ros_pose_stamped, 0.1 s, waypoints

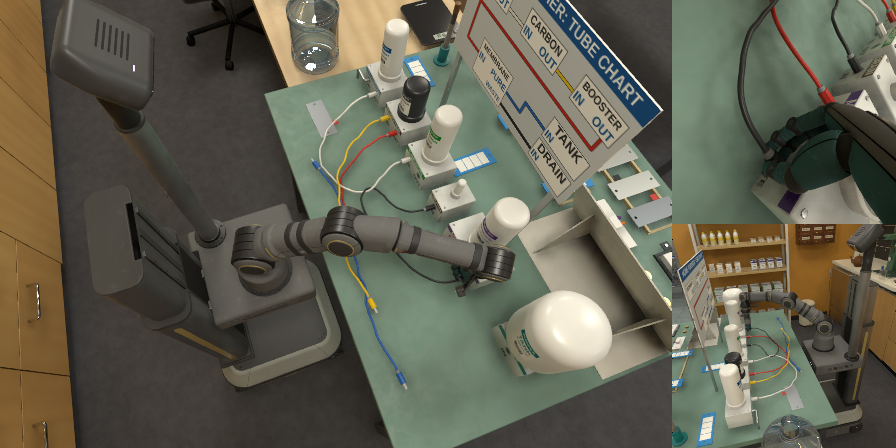R 532 -222 46, 13 -35 -93, 0 93 -36, 7, tips 16 32 104, 25 50 106, 9 53 105. Base. Camera 124 -400 1043, 14 39 -91, 94 -34 0
pose: {position: {x: 0.5319, y: -0.2224, z: 0.0459}, orientation: {x: -0.013, y: 0.981, z: -0.180, w: 0.066}}
gripper: {position: 0.0070}
thumb: {thumb_x: 0.0157, thumb_y: 0.0315, thumb_z: 0.1037}
index: {index_x: 0.0248, index_y: 0.0497, index_z: 0.1057}
middle: {middle_x: 0.0088, middle_y: 0.0526, middle_z: 0.1051}
base: {forward: 0.0000, left: 0.0000, turn_left: 0.000}

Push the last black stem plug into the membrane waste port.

pose: {position: {x: 0.5397, y: -0.2237, z: 0.0462}, orientation: {x: -0.013, y: 0.981, z: -0.182, w: 0.069}}
gripper: {position: 0.0000}
thumb: {thumb_x: 0.0176, thumb_y: 0.0638, thumb_z: 0.0857}
index: {index_x: 0.0161, index_y: 0.0309, index_z: 0.0966}
middle: {middle_x: 0.0043, middle_y: 0.0349, middle_z: 0.0966}
base: {forward: 0.0001, left: -0.0009, turn_left: 0.000}
